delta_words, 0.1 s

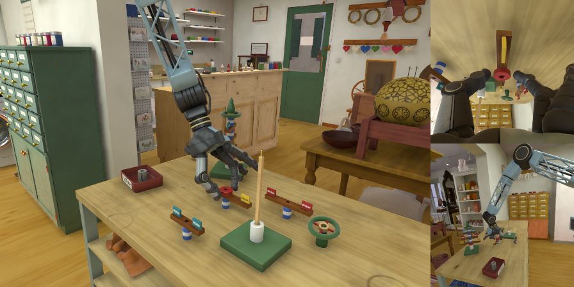R 32 369 737, 37 87 -32, 71 -4 71, 47, tips 0 -36 176, 30 125 157, 0 34 178, -30 125 157. Camera 431, 0 31 95, 100 -1 0

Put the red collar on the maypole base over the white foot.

R down 1 close 1t500501500i500500500m500499500r500500500
